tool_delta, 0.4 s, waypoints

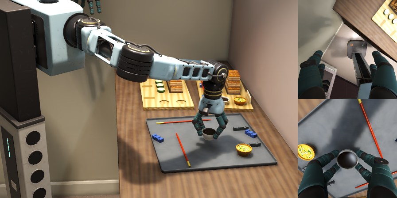R 219 729 1295, 0 100 0, -93 0 37, 36, tips 19 -26 131, 19 26 131, -19 25 131, -19 -26 131. L -264 454 1898, 0 100 0, 65 0 -76, 112, tips 19 66 131, 19 -66 131, -19 -66 131, -19 66 131. Base. Camera 789, 1 43 90, 100 -2 0

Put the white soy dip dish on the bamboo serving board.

R424575484500500502484t500507498i500489497m500490498r500511497 L500500500500500500500 B500500500
